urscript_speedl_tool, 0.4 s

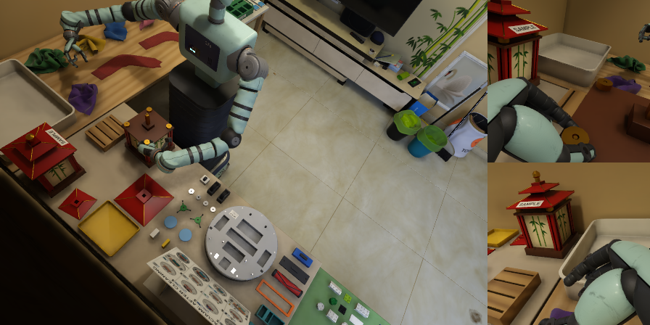R -553 1111 1101, 67 58 -46, -57 0 -82, 27, tips 13 12 104, 13 67 105, 5 37 62. L -188 1131 710, -9 58 81, 99 0 11, 8, tips 15 -23 104, 13 -51 104, 5 -37 54. Base. Camera 1320, 19 85 50, 98 -22 0

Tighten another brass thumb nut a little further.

speedl(in_tool([0.000, 0.001, 0.000, 0.00, 0.00, 0.00]), a=5) # right
rq_move(169) # right
set_thumb([0.000, 0.000, 0.000]) # right
set_index([0.000, 0.000, 0.000]) # right
set_middle([0.000, 0.000, 0.000]) # right
speedl(in_tool([0.000, -0.002, -0.003, -0.40, 0.00, 0.29]), a=5) # left
rq_move(255) # left
set_thumb([0.000, 0.000, 0.000]) # left
set_index([0.000, 0.000, 0.000]) # left
set_middle([0.000, -0.003, -0.001]) # left
set_base([0.000, 0.000, 0.000])
